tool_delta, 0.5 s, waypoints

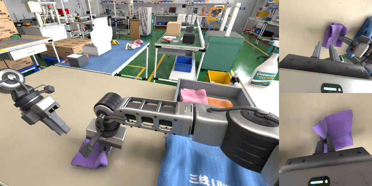R -120 418 258, -21 98 5, -96 -22 18, 11. L -263 355 292, 51 85 -12, 83 -52 -21, 26. Base. Head 20 34. Camera 447, 0 57 82, 100 0 0

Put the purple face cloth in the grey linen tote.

R488521374481497512496 L500500500 B500500500
